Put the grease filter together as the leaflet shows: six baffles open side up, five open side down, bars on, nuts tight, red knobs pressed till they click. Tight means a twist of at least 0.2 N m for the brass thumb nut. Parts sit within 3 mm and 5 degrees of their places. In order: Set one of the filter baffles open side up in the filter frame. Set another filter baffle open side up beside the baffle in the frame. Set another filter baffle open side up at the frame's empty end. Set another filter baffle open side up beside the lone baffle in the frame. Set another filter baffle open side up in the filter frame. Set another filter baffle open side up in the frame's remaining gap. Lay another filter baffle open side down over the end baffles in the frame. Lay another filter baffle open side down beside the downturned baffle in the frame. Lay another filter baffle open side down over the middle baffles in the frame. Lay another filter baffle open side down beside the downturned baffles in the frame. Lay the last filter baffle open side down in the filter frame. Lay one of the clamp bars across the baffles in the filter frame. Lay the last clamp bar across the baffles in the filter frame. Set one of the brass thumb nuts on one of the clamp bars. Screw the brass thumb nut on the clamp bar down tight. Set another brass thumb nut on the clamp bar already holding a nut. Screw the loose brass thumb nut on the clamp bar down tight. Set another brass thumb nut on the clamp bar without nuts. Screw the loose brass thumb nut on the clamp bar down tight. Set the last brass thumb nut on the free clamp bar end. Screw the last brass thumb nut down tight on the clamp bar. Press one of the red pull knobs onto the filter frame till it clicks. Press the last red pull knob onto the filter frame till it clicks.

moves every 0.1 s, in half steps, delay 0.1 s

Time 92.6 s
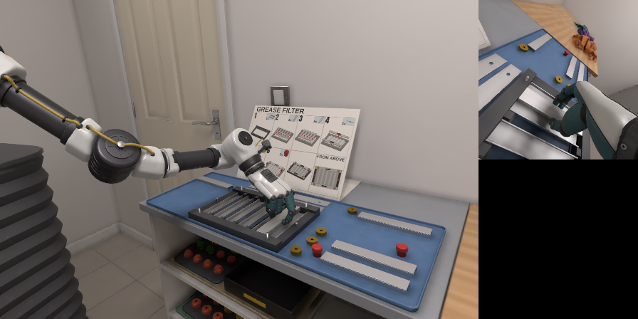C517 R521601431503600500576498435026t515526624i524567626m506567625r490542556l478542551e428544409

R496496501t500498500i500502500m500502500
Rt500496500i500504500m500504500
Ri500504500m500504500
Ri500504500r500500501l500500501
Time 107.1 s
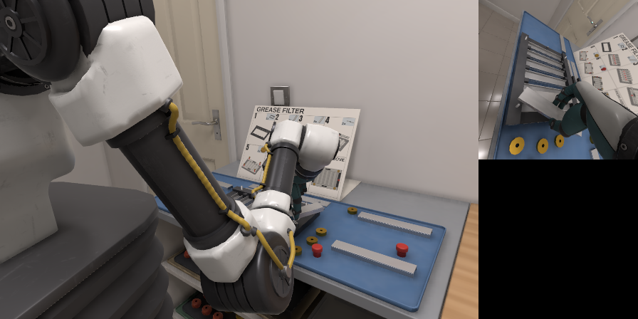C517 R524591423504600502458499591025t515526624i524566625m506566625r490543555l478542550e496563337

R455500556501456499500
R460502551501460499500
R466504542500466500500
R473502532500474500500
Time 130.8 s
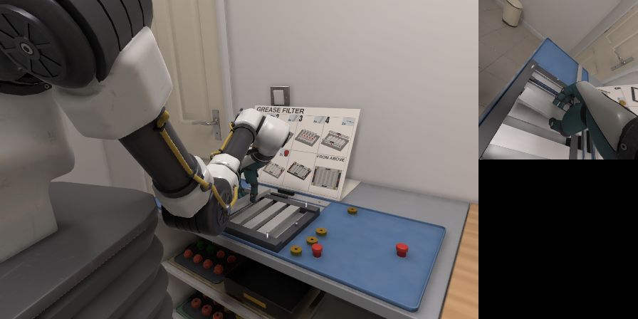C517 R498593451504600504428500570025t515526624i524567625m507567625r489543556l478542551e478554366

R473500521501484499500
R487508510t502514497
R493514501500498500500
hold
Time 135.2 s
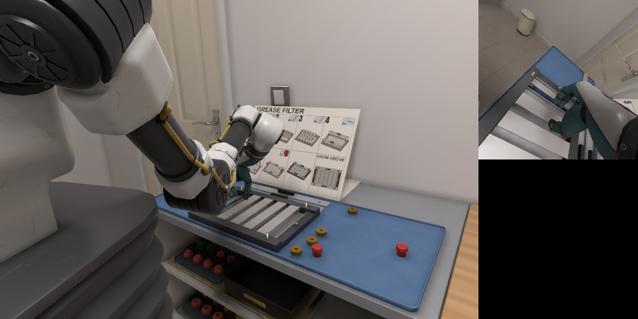C517 R494591454501600500423500564031t515523624i524570625m506570625r490541562l478540557e479549371

Rr500500502
R499496499r500500502
Rr500500502l500500501
Ri499500500
Rl501499501 B504506505
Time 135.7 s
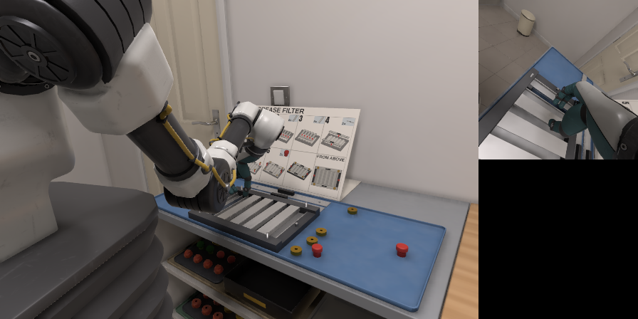C517 R494590454501600500423500564030t515524624i524570625m506570625r490541565l478540559e479549371

B511518513
B518530522
B523541529
B528549535
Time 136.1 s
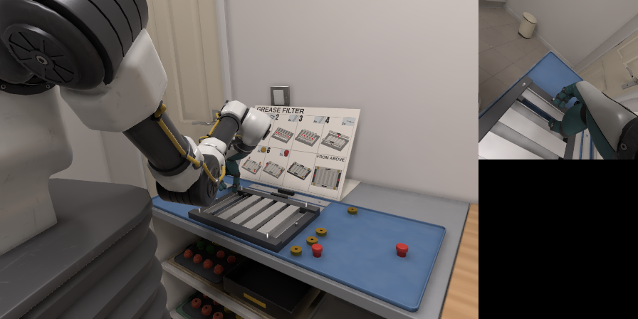C517 R479590467500600501419500559030t515524624i523570625m506570625r490540566l479539560e468549385

B530553538
B531554539
B529550536
B525543532
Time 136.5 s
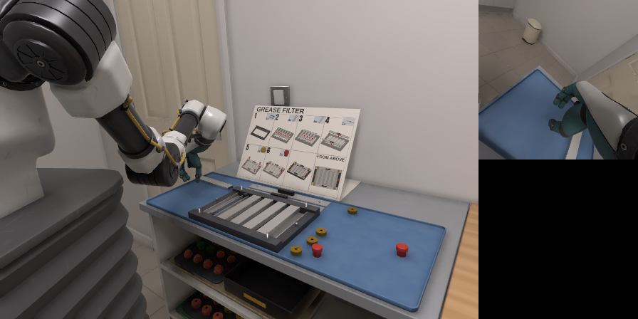C517 R443590496501600500413501549030t515524624i523570625m506570625r490540566l479539560e446549409

B519534525
B513522516
hold
hold
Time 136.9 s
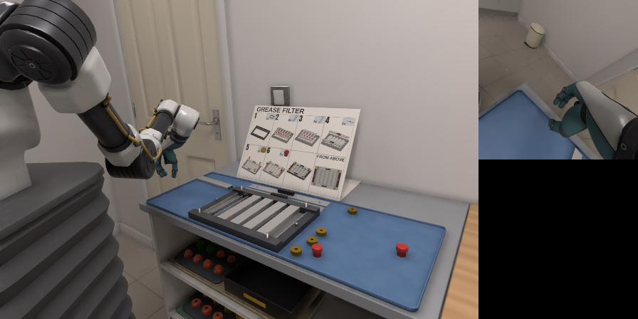C517 R430590504501600500411501545030t515524624i523570625m506570625r490540566l479539560e435549419

hold
hold
hold
hold
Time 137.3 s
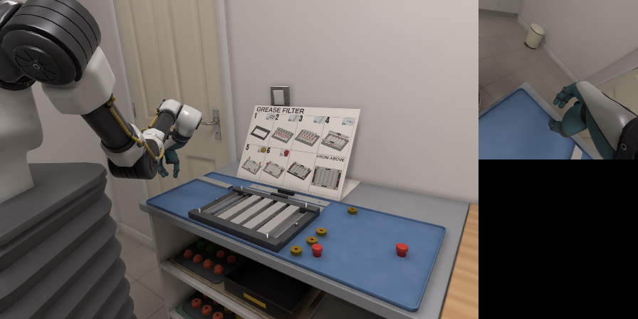C517 R432590503500600500411500546030t515524624i523570625m506570625r490540566l479539560e435549419

hold
hold
hold
R506500500500510500500
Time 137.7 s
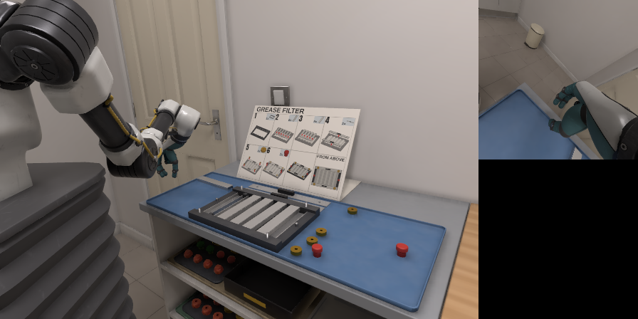C517 R432590503501600500411500546030t515524624i523570625m506570625r490540566l479539560e435549419

R513504504500522500500
R521504507500534500500
R528502509500544500500
R535500510501552499500
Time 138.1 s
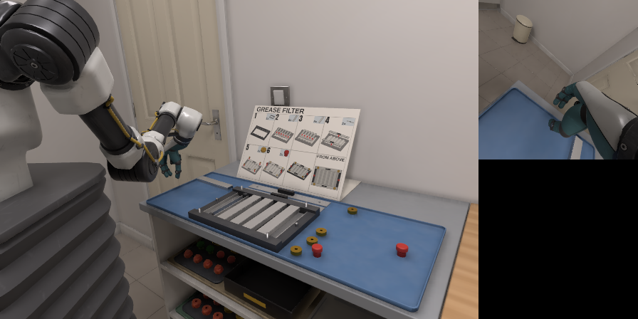C517 R436591505500600500424500565030t515524624i523570625m506570625r490540566l479539560e436552416

R538498510501554499500
R537496509500554500500
R537496511500556500500
R537498511501556499500
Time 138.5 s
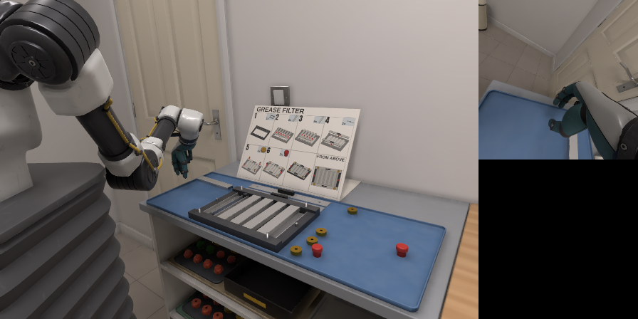C517 R445591507500600499456500590030t515524624i523570625m506570625r490540566l479539560e435555412

R534496511501554499500
R535496510501554499500
R535498510501554499500
R537498511500556500500
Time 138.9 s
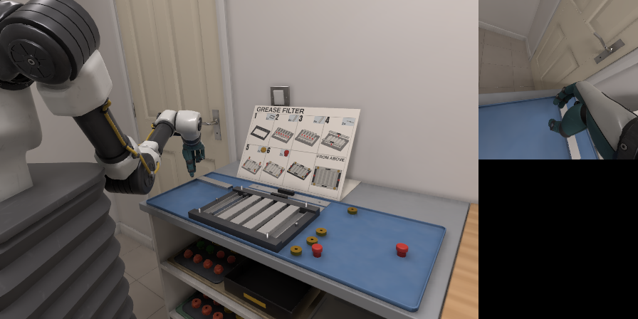C517 R453591510500600500495500600030t515524624i523570625m506570625r490540566l479539560e434556411

R537496511500556500500
R537496511501554499500
R534498511501554499500
R534502511500554500500
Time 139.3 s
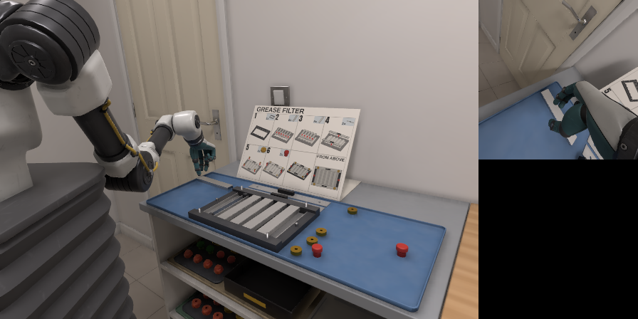C517 R462592512500600500535500594030t515524624i523570625m506570625r490540566l479539560e433554413

R533506510499550499500
R528514506499542499500
R523516506501534499500
R516512504501526499500
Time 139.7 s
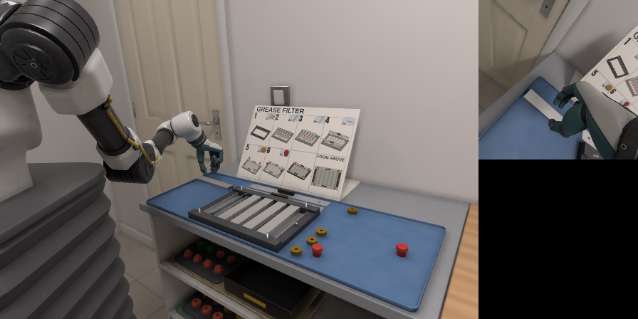C517 R468595514500600500562500578030t515524624i523570625m506570625r490540566l479539560e434550417

R511506503500520500500
R506502500500510500500
hold
hold
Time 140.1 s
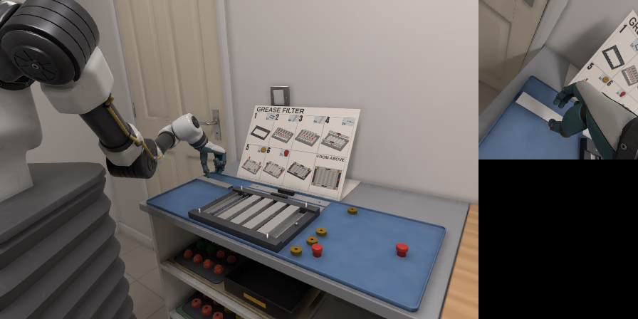C517 R470596515500600500569500573030t515524624i523570625m506570625r490540566l479539560e434549419

R496496499
hold
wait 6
R499514499500502500500t500497500i500502500m500502500
R500530500
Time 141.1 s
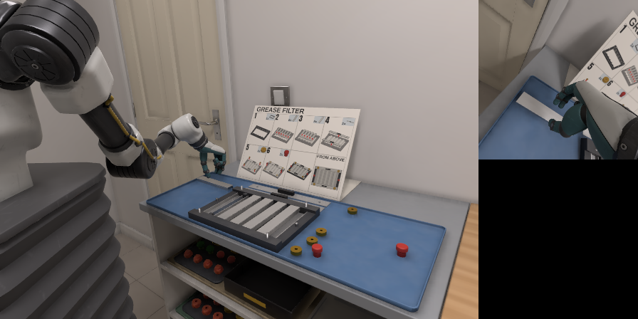C517 R470596515500600500569500573031t515524624i523570625m506570625r490540566l479539560e434549419

R501532499t500498500
R499524499
R497516497
R497506497
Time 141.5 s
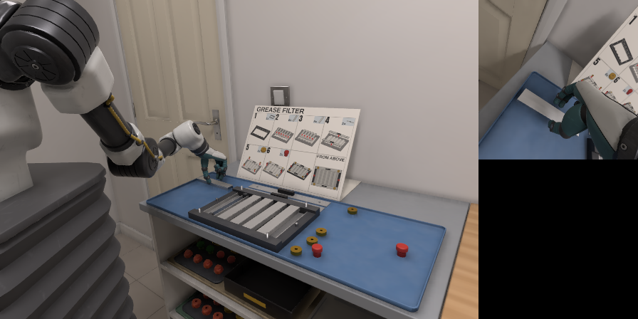C517 R470603515500600500569500572035t515522624i523572625m506572625r490540566l479539560e435549419

R499500499
R499498499
hold
hold
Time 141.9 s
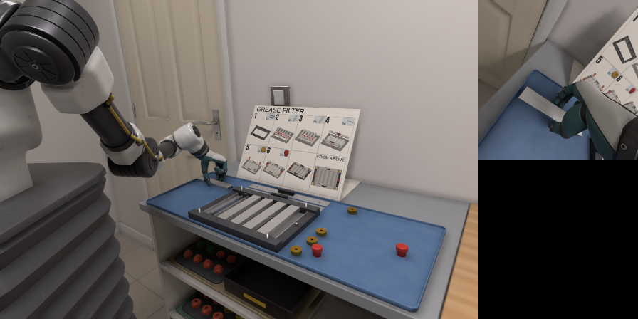C517 R470604515500600500569500572035t515522624i523572625m506572625r490540566l479539560e435549419

Rt500506500i500496500m500495500
hold
Rt500505500i500496500m500495500
Rt500500499i500496500m500499500
Rt500503499i501500500m500499499
Rt501509498i500498499m500496498r500500499l500500499
Rt501515497i499496499m500494498r500500497l500500497
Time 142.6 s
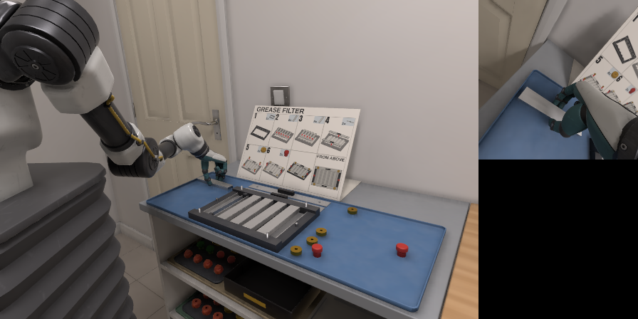C517 R470604515500600500569500572027t515526624i524568625m506568625r490540565l479539560e435549419

Rt501515497i499494499m500493498l501500497
R497492497r500500497
R497484497m499492498r500500497l501501497
R499468499i499493498
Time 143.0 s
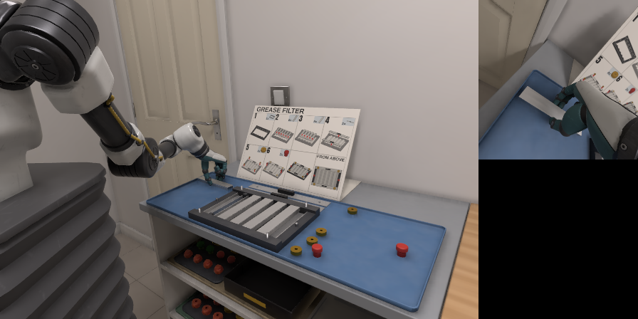C517 R470604515500600500569500572025t515528624i524568625m507568625r490540562l479539557e435549419

R497450500r500500497l500500498
R499444493500496500500r500501497l500500498
R501454482499486499500
R507468470500476497500
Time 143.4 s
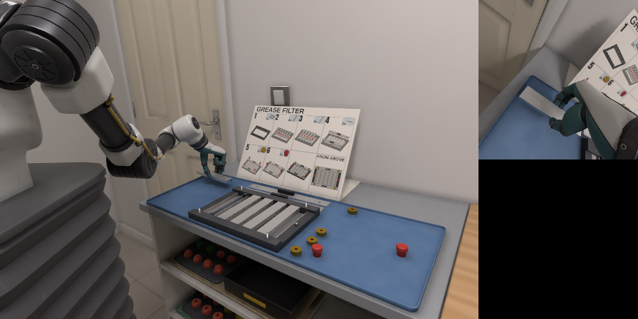C517 R470595514500600500568500574025t515527624i523567625m506567625r490541558l479540553e434550417

R510478459501466499500t501514496r500501498l500501498
R514486449500458500500
R516492445499452499500
R514496443500452497500r500501499l500501499
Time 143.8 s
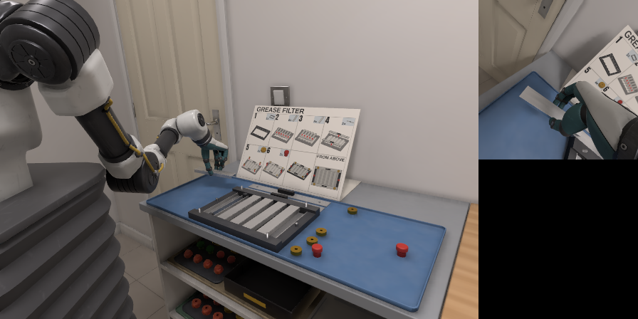C517 R473591504501600500542499591025t515527624i523567625m506567625r490542556l478541551e439558407

R514498443500452497500
R514496443499452499500
R514496443499450499500
R514496443501450499500
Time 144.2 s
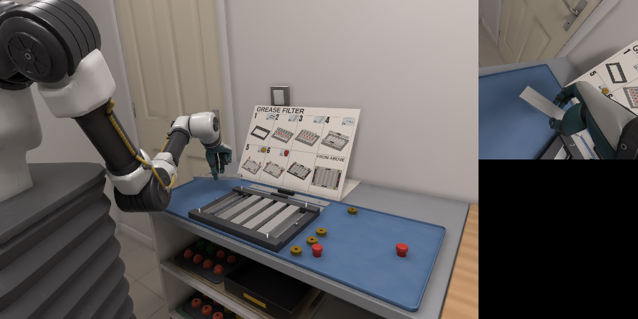C517 R477591492503600501507499600025t515527624i523567625m506567625r490543556l478542551e449563395

R514496443501452499500
R514496443499452499500
R514496443499452499500
R516498442499452499500
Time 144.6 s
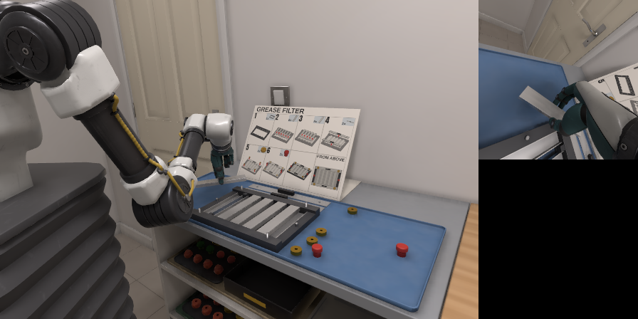C517 R480591482504600502476499597025t515527624i523567625m506567625r490543556l478542551e463564384

R517498443500452500500
R516500445499452501500
R516500448497454500500
R513504453499460499500
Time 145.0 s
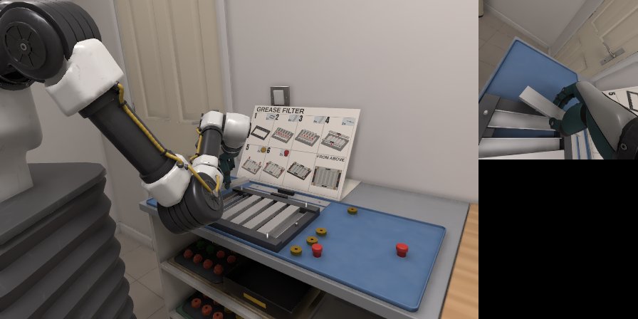C517 R483591469504600504440500580025t515527624i523567625m506567625r490543556l478542551e478559374

R511506460500466500500
R509506469500474500500
R506502477500482500500
R504506484499488499500
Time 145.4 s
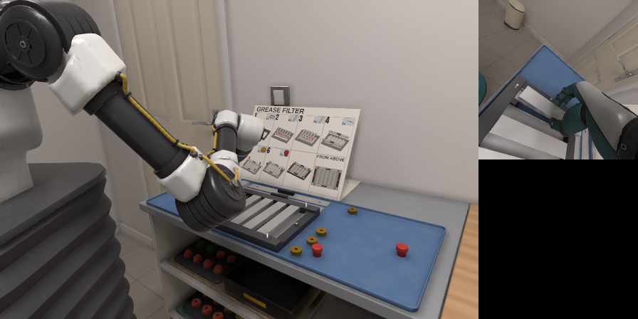C517 R485593462504600505426500567025t515527624i523567625m506567625r490543556l478542551e485555369

R501512493
R499512499t500513496
hold
hold
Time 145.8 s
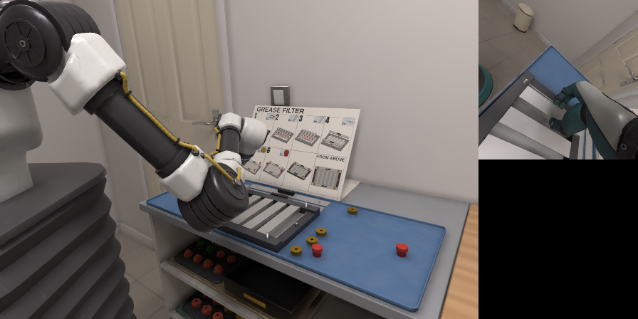C517 R486595461504600505423500564025t515527624i523567625m506567625r490543556l478542551e485555369

hold
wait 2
R497498503
hold
hold
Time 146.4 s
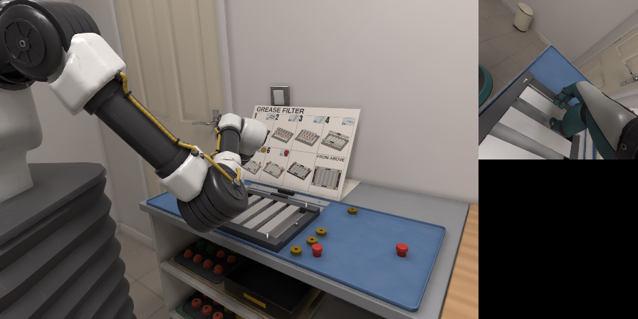C517 R486595461504600505424500564025t515527624i523567625m506567625r490543556l478542551e484555370

hold
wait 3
R499504499503500503500
R497512497506498503500
R497512494
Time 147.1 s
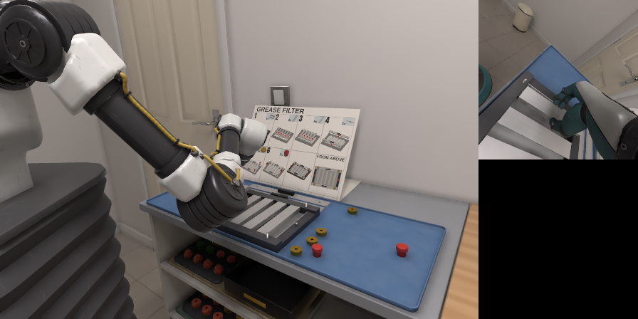C517 R486596461503600506423499564025t515527624i523567625m506567625r490543556l478542551e484555369

R496508496501500501500
R497508500497500503500
R499510501494500506500
R499510501494500506500
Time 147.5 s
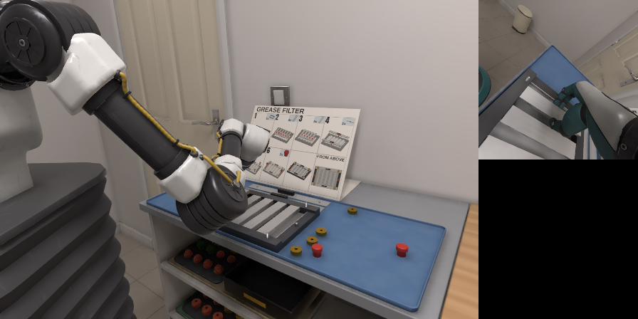C517 R486599461501600506423497564025t514527624i523567625m506567625r490543556l478542551e484556369

R499508501496500504500
hold
hold
hold
